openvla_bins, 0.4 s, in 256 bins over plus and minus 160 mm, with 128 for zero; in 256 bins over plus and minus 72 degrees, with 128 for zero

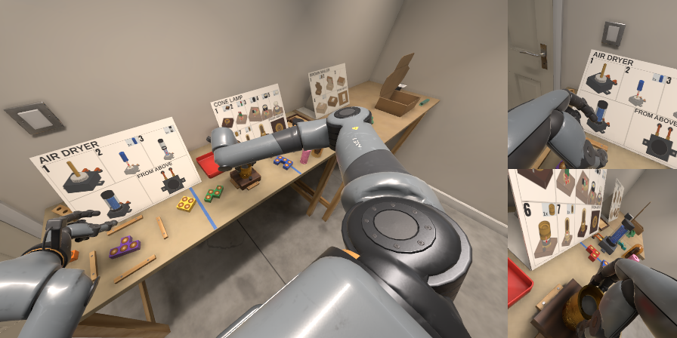R -38 -15 740, 0 70 71, 70 -50 50, 51, tips 16 11 123, 26 79 125, 6 78 125, -14 43 56. L -415 141 462, 21 0 98, 95 22 -21, 29, tips 16 -15 123, 26 -77 125, 6 -44 74, -13 -40 66. Base. Head -33 45. Camera 596, 0 -71 -71

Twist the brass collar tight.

128 128 128 128 129 129 94 127 119 130 128 134 129 128 133 130 128 128 128 128 128 128 128 128 128 76 128 128 128 128 128 128 128 128 128 128 128 128 128 128 128 128 128
